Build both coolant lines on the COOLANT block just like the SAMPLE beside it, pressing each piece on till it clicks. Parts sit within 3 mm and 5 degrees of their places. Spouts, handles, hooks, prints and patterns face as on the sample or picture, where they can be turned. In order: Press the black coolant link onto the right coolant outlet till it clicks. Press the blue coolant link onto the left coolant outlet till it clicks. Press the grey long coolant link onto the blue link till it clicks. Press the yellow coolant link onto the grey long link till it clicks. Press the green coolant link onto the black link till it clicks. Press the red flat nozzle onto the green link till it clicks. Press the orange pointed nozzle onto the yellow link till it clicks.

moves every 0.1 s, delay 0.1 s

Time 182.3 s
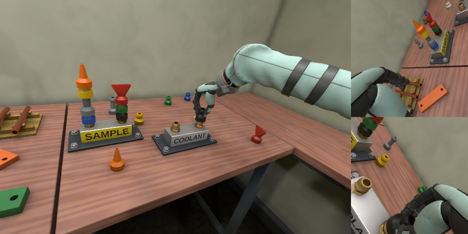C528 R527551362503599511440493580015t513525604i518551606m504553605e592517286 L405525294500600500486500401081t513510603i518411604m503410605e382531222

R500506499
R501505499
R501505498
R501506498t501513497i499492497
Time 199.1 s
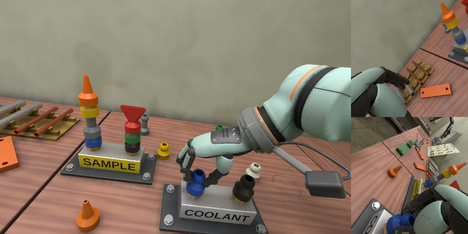C528 R517553298495599511402493521017t513523604i518552606m503554605e612521272 L405524294500600500486500401081t513510603i518411604m503410605e382531222

R500496499t500497500i500503500m500503500
R501495499t500494500i500508500m500506500
R501491499t500488500i500514500m500511500
R500487501i500513500m500511500
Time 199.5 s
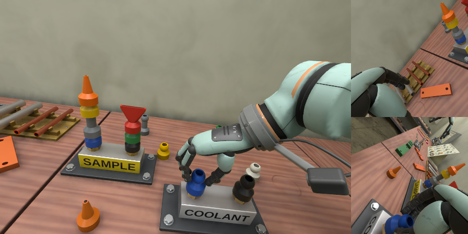C528 R517552298495599510402493521026t513519604i518557606m503558605e612521272 L405525294500600500486500401081t513510603i518411604m503410605e382531222

R498484511500501500500t500493500
R496484524500502500500
R494490538500503500500
R493498548501504500500e478498519
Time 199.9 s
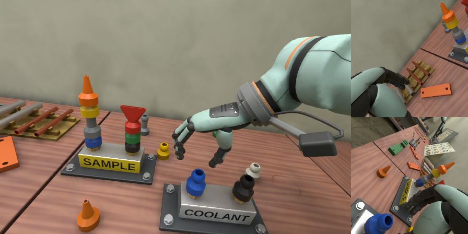C528 R516546306495599510403493523045t513510604i518568606m503568605e609519274 L405525294500600500486500401081t513510603i518411604m503410605e382531222

R491503552501504500500e476499520
R488504551501504500500e472501522
R482505549501504500500e468503523
R477506547501504501500e461504525
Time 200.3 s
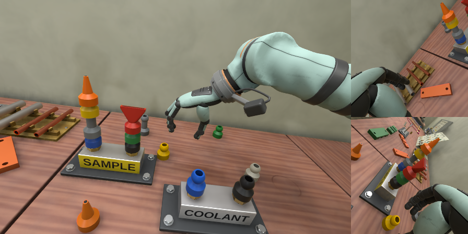C528 R511547329496599510404494528045t513510604i518568606m503568605e599518282 L405525294500600500486500401081t513510603i518411604m503410605e382531222

R471505544502504501500
R466505540502504500500
R464505536501504500500
R464506533501503500500
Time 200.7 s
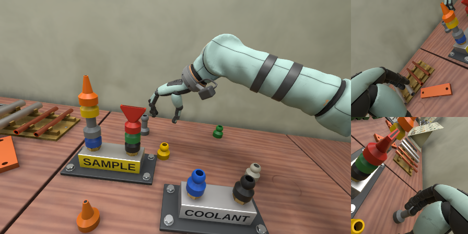C528 R497550348497599510406494533045t513510604i518568606m503568605e581520292 L405525294500600500486500401081t513510603i518411604m503410605e382531222

R469508527502503500500
R476509520502503501500
R486508512
R494507506
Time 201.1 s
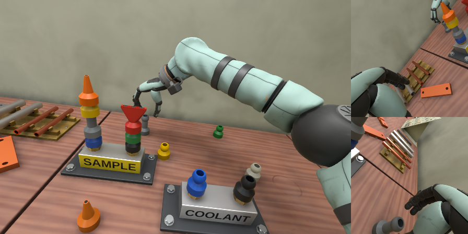C528 R485554359497599510407493537045t513510604i518568606m503568605e562524297 L405525293500600500486500401081t513510603i518411604m503410605e382531221

R498503502501501500500
hold
hold
hold
hold
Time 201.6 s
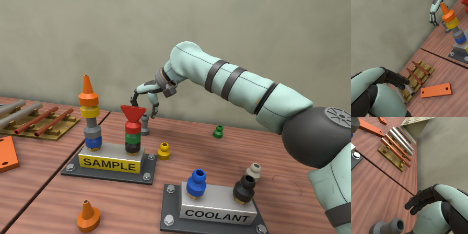C528 R484556361497599511408493537045t513510604i518568606m503568605e559526298 L405525293500600500486500401081t513510603i518411604m503410605e382531221

hold
R502498498
hold
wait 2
R501507498t500506500i500495500m500495500
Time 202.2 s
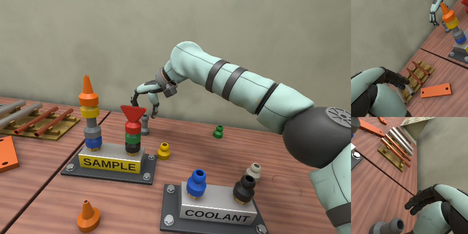C528 R484556361497599511408493537045t513510604i518568606m503568605e559526298 L405525293500600500486500401081t513510603i518411604m503410605e382531221

R501515498e500506502
R502518499t500506500i500495500m500495500
R502518499t500505500i500494500m500495500
R502515498t500504500i500494500m500495500
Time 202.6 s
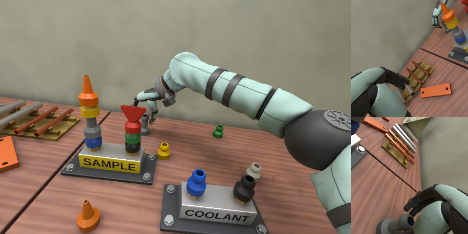C528 R484562361497599511408493538035t513516605i518563606m503563605e560527298 L405525293500600500486500401081t513510603i518411604m503410605e382531221

R501510498t500504500i500494500m500495500
R501506499t500504500i500493500m500495500
R501503498t500504500i500493500m500495500
R501500498t500504500i500493500m500494500
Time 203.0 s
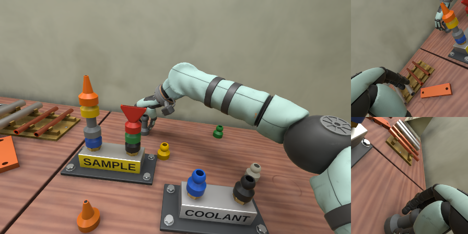C528 R484567360497599511408493537024t513520605i518555606m503557605e562529299 L405525293500600500486500401081t513510603i518411604m503410605e382531221

R501499499t500505500i500493500m500494500
Rt500505500i500493500m500494500
Rt500505500i500493500m500494500
Rt500499500i499498499m500494500
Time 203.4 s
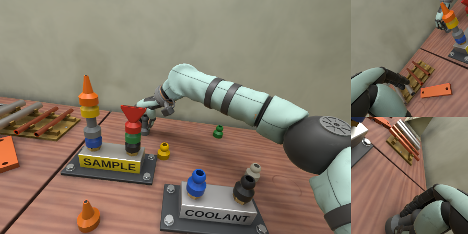C528 R484567361497599511408493537013t513524605i518549607m503550606e562530299 L405525293500600500486500401081t513510603i518411604m503410605e382531221

Rt500504499i499495498m500499499
Rt501512497i499491496m500498498
Rt502520494i499490495m500497497
R501498499
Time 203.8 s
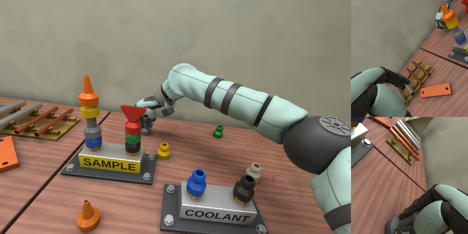C528 R484567361497599511408493537011t512523605i518544606m503548605e562530299 L405525294500600500486500401081t513510603i518411604m503410605e382531222

R501493498t503516495i499494497m500497499
R503486496t502513496
R511478490500499500500
R520473482500498500500i500491497m501495498
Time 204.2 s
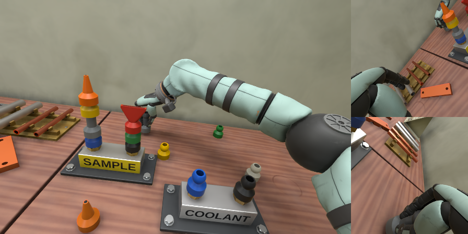C528 R485564359497599511407493537009t513526604i517546606m503550606e562528298 L405525293500600500486500401081t513510603i518411604m503410605e382531221

R528474475500497500500i500490496
R533478470500497500500t501514495i499489495m501494497e538487488
R535480467499497500500t501516495i499488495m501493497e539487485
R534481466499497500500t502517494
